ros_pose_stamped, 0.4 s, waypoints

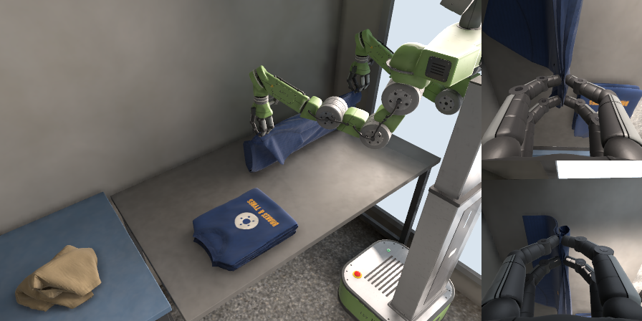R 558 -195 251, 0 0 -100, -100 0 0, 0, tips 18 -10 144, 18 7 143, -18 9 144, -18 -8 143. L 557 411 251, 0 0 -100, -100 -1 0, 2, tips 19 11 144, 18 -8 143, -18 -8 143, -18 9 143. Base. Camera -497 1207 1106, 67 -43 -60, -58 -81 -6
right_pose: {position: {x: 0.5577, y: -0.1954, z: 0.2512}, orientation: {x: -0.707, y: 0.707, z: 0.000, w: 0.002}}
right_gripper: {position: 0.0004}
right_thumb: {thumb_x: 0.0183, thumb_y: -0.0098, thumb_z: 0.1442}
right_index: {index_x: 0.0184, index_y: 0.0067, index_z: 0.1428}
right_middle: {middle_x: -0.0184, middle_y: 0.0092, middle_z: 0.1436}
right_ring: {ring_x: -0.0184, ring_y: -0.0080, ring_z: 0.1432}
left_pose: {position: {x: 0.5574, y: 0.4111, z: 0.2506}, orientation: {x: 0.709, y: -0.705, z: -0.001, w: 0.000}}
left_gripper: {position: 0.0023}
left_thumb: {thumb_x: 0.0189, thumb_y: 0.0107, thumb_z: 0.1444}
left_index: {index_x: 0.0184, index_y: -0.0075, index_z: 0.1428}
left_middle: {middle_x: -0.0184, middle_y: -0.0077, middle_z: 0.1433}
left_ring: {ring_x: -0.0184, ring_y: 0.0092, ring_z: 0.1433}
base: {forward: 0.0000, left: 0.0000, turn_left: 0.000}

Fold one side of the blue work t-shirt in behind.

right_pose: {position: {x: 0.5694, y: -0.1963, z: 0.2666}, orientation: {x: -0.707, y: 0.707, z: -0.001, w: 0.002}}
right_gripper: {position: 0.0000}
right_thumb: {thumb_x: 0.0183, thumb_y: 0.0121, thumb_z: 0.1320}
right_index: {index_x: 0.0184, index_y: -0.0224, index_z: 0.1245}
right_middle: {middle_x: -0.0184, middle_y: -0.0217, middle_z: 0.1244}
right_ring: {ring_x: -0.0184, ring_y: 0.0218, ring_z: 0.1248}
left_pose: {position: {x: 0.5694, y: 0.4118, z: 0.2664}, orientation: {x: 0.709, y: -0.706, z: -0.001, w: -0.001}}
left_gripper: {position: 0.0000}
left_thumb: {thumb_x: 0.0188, thumb_y: -0.0109, thumb_z: 0.1328}
left_index: {index_x: 0.0184, index_y: 0.0217, index_z: 0.1246}
left_middle: {middle_x: -0.0184, middle_y: 0.0223, middle_z: 0.1243}
left_ring: {ring_x: -0.0184, ring_y: -0.0218, ring_z: 0.1243}
